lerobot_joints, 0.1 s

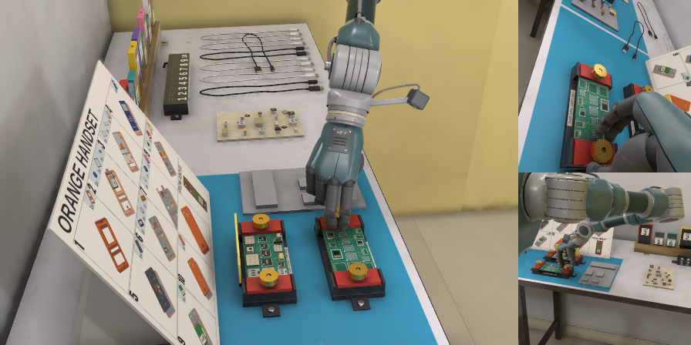R joints 79 44 -111 113 60 -31 15, 443 -16 45, 1 0 -100, 41 91 0, 32, tips 15 23 124, 23 70 126, 6 70 125, -10 41 64, -22 39 58. Torso joints 707. Base. Camera 631 740 616, -7 -84 -54, -100 9 -2
{"j1.pos": 79.1, "j2.pos": 44.3, "j3.pos": -111.2, "j4.pos": 112.5, "j5.pos": 60.4, "j6.pos": -30.9, "j7.pos": 14.7, "grip.pos": 33, "thumb_x.pos": 14.9, "thumb_y.pos": 23.1, "thumb_z.pos": 124.3, "index_x.pos": 23.2, "index_y.pos": 70.0, "index_z.pos": 125.5, "middle_x.pos": 6.1, "middle_y.pos": 70.2, "middle_z.pos": 125.4, "ring_x.pos": -10.0, "ring_y.pos": 40.5, "ring_z.pos": 63.6, "little_x.pos": -21.7, "little_y.pos": 39.4, "little_z.pos": 57.9, "t1.pos": 707.1, "forward.pos": 0.0, "left.pos": 0.0, "turn_left.pos": 0.0}

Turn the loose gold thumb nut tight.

{"j1.pos": 85.0, "j2.pos": 41.5, "j3.pos": -117.3, "j4.pos": 107.2, "j5.pos": 89.3, "j6.pos": -26.3, "j7.pos": -20.3, "grip.pos": 33, "thumb_x.pos": 14.9, "thumb_y.pos": 22.5, "thumb_z.pos": 124.7, "index_x.pos": 23.1, "index_y.pos": 69.4, "index_z.pos": 125.7, "middle_x.pos": 6.0, "middle_y.pos": 69.7, "middle_z.pos": 125.3, "ring_x.pos": -9.9, "ring_y.pos": 40.5, "ring_z.pos": 65.6, "little_x.pos": -21.7, "little_y.pos": 39.4, "little_z.pos": 59.6, "t1.pos": 707.1, "forward.pos": -0.1, "left.pos": 0.1, "turn_left.pos": 0.0}
